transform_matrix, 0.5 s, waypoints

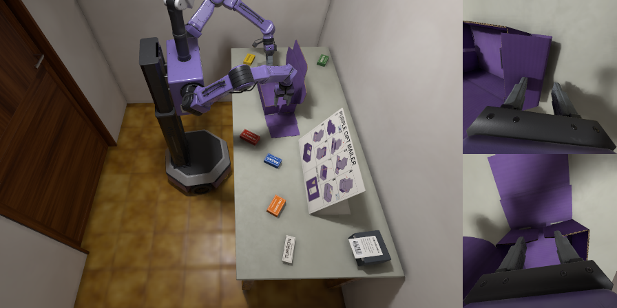R 541 -163 88, 1 0 -100, -100 4 -1, 58. L 552 171 82, 5 -44 -90, 7 90 -43, 50. Base. Camera 114 -1143 1193, 7 53 -85, 99 -16 -1
right matrix: -0.038 -0.999 0.010 0.541 -0.999 0.038 -0.002 -0.163 0.001 -0.010 -1.000 0.088; gripper: 0.058
left matrix: -0.997 0.066 0.046 0.552 0.040 0.899 -0.437 0.171 -0.071 -0.433 -0.898 0.082; gripper: 0.050
base: 0.000 0.000 0.000

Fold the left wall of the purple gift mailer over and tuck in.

right matrix: -0.040 -0.999 -0.004 0.542 -0.999 0.040 -0.003 -0.165 0.003 0.004 -1.000 0.076; gripper: 0.059
left matrix: -0.975 0.091 0.201 0.551 0.034 0.962 -0.271 0.099 -0.218 -0.257 -0.941 0.089; gripper: 0.054
